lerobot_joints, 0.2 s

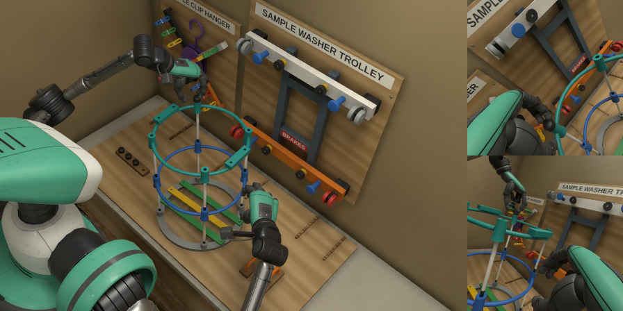R joints 3 47 9 123 89 -54 -11, 445 -185 1137, 23 58 -78, 73 43 53, 36, tips 15 22 124, 24 72 125, 7 72 125, -10 40 66, -21 39 59. L joints 73 36 -42 98 57 -89 25, 558 134 1237, 10 -4 -99, -94 33 -10, 32, tips 15 -24 124, 24 -69 126, 6 -72 125, -10 -40 66, -22 -39 60. Torso joints 359. Base. Camera -187 -659 2204, 51 43 -75, 69 -73 6
{"right_j1.pos": 2.7, "right_j2.pos": 46.6, "right_j3.pos": 8.5, "right_j4.pos": 123.4, "right_j5.pos": 88.6, "right_j6.pos": -54.0, "right_j7.pos": -10.5, "right_grip.pos": 37, "right_thumb_x.pos": 15.2, "right_thumb_y.pos": 21.7, "right_thumb_z.pos": 124.1, "right_index_x.pos": 24.0, "right_index_y.pos": 72.2, "right_index_z.pos": 125.4, "right_middle_x.pos": 6.7, "right_middle_y.pos": 72.3, "right_middle_z.pos": 124.8, "right_ring_x.pos": -9.9, "right_ring_y.pos": 40.2, "right_ring_z.pos": 65.7, "right_little_x.pos": -21.0, "right_little_y.pos": 39.3, "right_little_z.pos": 59.2, "left_j1.pos": 73.0, "left_j2.pos": 36.4, "left_j3.pos": -41.9, "left_j4.pos": 98.2, "left_j5.pos": 56.9, "left_j6.pos": -89.1, "left_j7.pos": 24.6, "left_grip.pos": 33, "left_thumb_x.pos": 14.6, "left_thumb_y.pos": -23.8, "left_thumb_z.pos": 124.3, "left_index_x.pos": 23.5, "left_index_y.pos": -69.3, "left_index_z.pos": 125.8, "left_middle_x.pos": 5.8, "left_middle_y.pos": -72.1, "left_middle_z.pos": 124.5, "left_ring_x.pos": -10.0, "left_ring_y.pos": -40.1, "left_ring_z.pos": 65.8, "left_little_x.pos": -21.5, "left_little_y.pos": -39.0, "left_little_z.pos": 59.6, "t1.pos": 358.8, "forward.pos": 0.0, "left.pos": 0.0, "turn_left.pos": 0.0}

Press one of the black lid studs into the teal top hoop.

{"right_j1.pos": 2.6, "right_j2.pos": 46.7, "right_j3.pos": 8.7, "right_j4.pos": 123.7, "right_j5.pos": 88.5, "right_j6.pos": -54.0, "right_j7.pos": -10.4, "right_grip.pos": 37, "right_thumb_x.pos": 15.3, "right_thumb_y.pos": 21.8, "right_thumb_z.pos": 124.1, "right_index_x.pos": 24.1, "right_index_y.pos": 72.4, "right_index_z.pos": 124.7, "right_middle_x.pos": 6.7, "right_middle_y.pos": 72.3, "right_middle_z.pos": 124.8, "right_ring_x.pos": -10.0, "right_ring_y.pos": 40.2, "right_ring_z.pos": 65.8, "right_little_x.pos": -21.4, "right_little_y.pos": 39.3, "right_little_z.pos": 58.5, "left_j1.pos": 74.2, "left_j2.pos": 36.9, "left_j3.pos": -40.8, "left_j4.pos": 98.2, "left_j5.pos": 58.8, "left_j6.pos": -90.1, "left_j7.pos": 24.2, "left_grip.pos": 34, "left_thumb_x.pos": 14.6, "left_thumb_y.pos": -21.9, "left_thumb_z.pos": 124.3, "left_index_x.pos": 23.5, "left_index_y.pos": -72.2, "left_index_z.pos": 125.7, "left_middle_x.pos": 5.8, "left_middle_y.pos": -66.7, "left_middle_z.pos": 126.4, "left_ring_x.pos": -10.0, "left_ring_y.pos": -40.2, "left_ring_z.pos": 65.4, "left_little_x.pos": -21.5, "left_little_y.pos": -38.9, "left_little_z.pos": 59.5, "t1.pos": 358.5, "forward.pos": 0.0, "left.pos": 0.0, "turn_left.pos": 0.0}
